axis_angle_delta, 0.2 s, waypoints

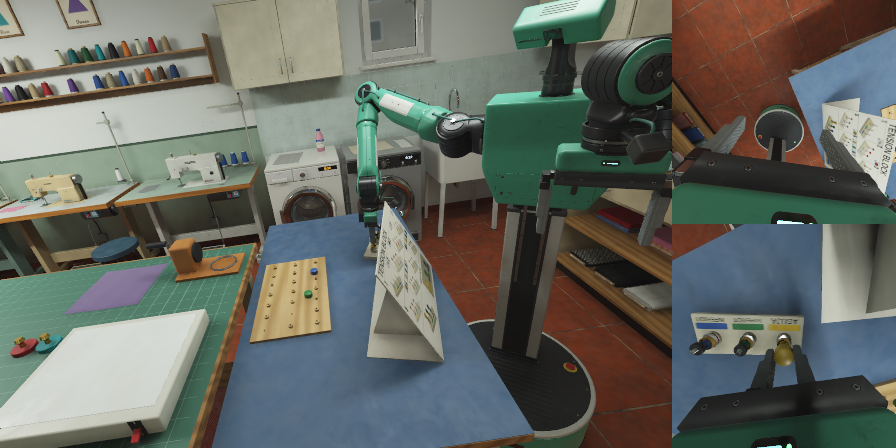R 163 -526 903, 0 1 -100, 91 41 0, 26. L 610 51 1253, 0 0 -100, 0 -100 0, 110. Base. Camera 1142 -34 1511, -75 -50 -44, -50 86 -12

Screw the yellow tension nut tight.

right position: 0.0 -0.1 0.0; rotation: -0.02 0.00 -1.00 29.4; gripper: 0.0
left position: 0.0 0.0 0.0
base: 0.0 0.0 0.0
